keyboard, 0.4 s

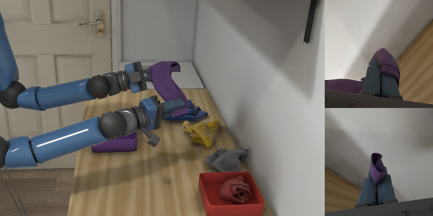R 69 516 1108, 86 -7 50, -9 95 30, 7. L 25 453 1244, 96 -28 5, -28 -89 36, 6. Base. Camera 1590, 1 43 90, 100 -3 0

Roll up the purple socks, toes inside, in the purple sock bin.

R> a1 r4 w7 x6 L> f1 k15 e5 l1 x2
